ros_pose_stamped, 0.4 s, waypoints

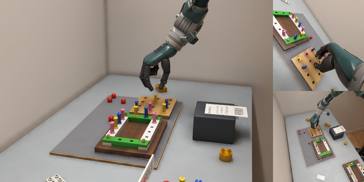R 105 -708 94, 0 -1 -100, 86 -50 0, 18, tips 15 30 124, 24 63 125, 6 64 125, -10 40 66, -21 39 60. Base. Camera 829 73 443, -60 -73 -33, -77 64 0
pose: {position: {x: 0.1047, y: -0.7077, z: 0.0935}, orientation: {x: 0.867, y: 0.499, z: -0.004, w: 0.004}}
gripper: {position: 0.0179}
thumb: {thumb_x: 0.0147, thumb_y: 0.0304, thumb_z: 0.1242}
index: {index_x: 0.0237, index_y: 0.0630, index_z: 0.1252}
middle: {middle_x: 0.0063, middle_y: 0.0636, middle_z: 0.1251}
ring: {ring_x: -0.0097, ring_y: 0.0400, ring_z: 0.0658}
little: {little_x: -0.0214, little_y: 0.0387, little_z: 0.0597}
base: {forward: 0.0000, left: 0.0000, turn_left: 0.000}

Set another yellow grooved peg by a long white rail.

pose: {position: {x: 0.0768, y: -0.7323, z: 0.0768}, orientation: {x: 0.843, y: 0.539, z: -0.001, w: -0.002}}
thumb: {thumb_x: 0.0147, thumb_y: 0.0303, thumb_z: 0.1243}
index: {index_x: 0.0237, index_y: 0.0631, index_z: 0.1252}
little: {little_x: -0.0212, little_y: 0.0387, little_z: 0.0598}
